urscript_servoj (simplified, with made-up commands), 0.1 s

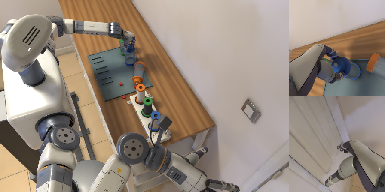R joints 57 109 -21 129 57 -81 131, 435 -504 666, 88 0 -48, 6 -99 12, 96, tips 15 -12 123, 21 106 124, 4 106 125, -13 107 122, -28 104 102. L joints 27 67 -40 89 38 -55 58, 554 517 150, 0 0 -100, -86 -52 0, 38, tips 15 -20 125, 23 -73 126, 7 -73 125, -10 -40 66, -21 -39 59. Torso joints 899. Base. Camera 183 -637 1269, 23 54 -81, 93 -37 1
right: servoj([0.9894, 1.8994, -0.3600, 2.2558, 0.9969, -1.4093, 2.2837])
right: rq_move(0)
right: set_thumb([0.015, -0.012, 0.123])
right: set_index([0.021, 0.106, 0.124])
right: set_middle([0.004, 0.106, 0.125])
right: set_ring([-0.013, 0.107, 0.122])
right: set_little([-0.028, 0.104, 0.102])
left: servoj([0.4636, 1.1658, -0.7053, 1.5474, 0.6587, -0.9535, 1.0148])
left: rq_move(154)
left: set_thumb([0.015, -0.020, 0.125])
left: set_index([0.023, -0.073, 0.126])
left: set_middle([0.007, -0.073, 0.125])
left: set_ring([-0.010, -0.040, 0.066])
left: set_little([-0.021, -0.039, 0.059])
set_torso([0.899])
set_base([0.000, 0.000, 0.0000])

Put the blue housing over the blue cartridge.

left: rq_move(195)
left: set_thumb([0.015, -0.023, 0.124])
left: set_index([0.024, -0.068, 0.125])
left: set_middle([0.007, -0.070, 0.125])
left: set_little([-0.022, -0.039, 0.059])
